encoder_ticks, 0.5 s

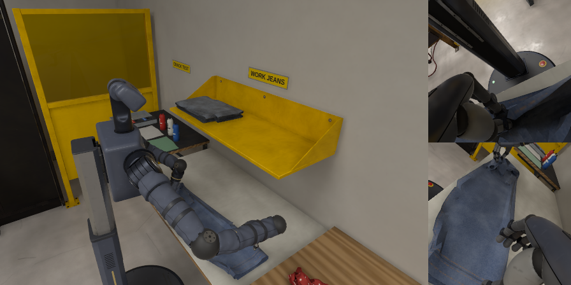R joints 34 63 -43 77 112 -84 -98, 447 -383 908, -2 9 -100, -12 99 9, 60, tips 15 9 125, 21 84 125, 4 84 125, -13 85 121, -27 87 109. L joints 28 40 -67 117 -112 93 85, 263 138 828, 16 5 -99, 94 29 17, 0, tips 16 -36 126, 21 -49 125, 9 -50 127, -13 -47 121, -28 -49 109. Torso joints 780. Base. Camera -91 -1075 1832, 41 79 -45, 89 -46 1
2439,2764,1556,2919,3322,1096,937,60,15,9,125,21,84,125,4,84,125,-13,85,121,-27,87,109,2365,2507,1289,3382,774,3107,3013,0,16,-36,126,21,-49,125,9,-50,127,-13,-47,121,-28,-49,109,780,0,0,2048

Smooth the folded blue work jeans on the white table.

2439,2764,1556,2919,3322,1095,937,60,15,9,125,21,84,126,4,85,125,-13,85,121,-27,87,109,2340,2482,1215,3403,654,3092,2995,0,19,-72,110,20,-35,118,5,-39,120,-13,-47,121,-28,-49,109,780,0,0,2048
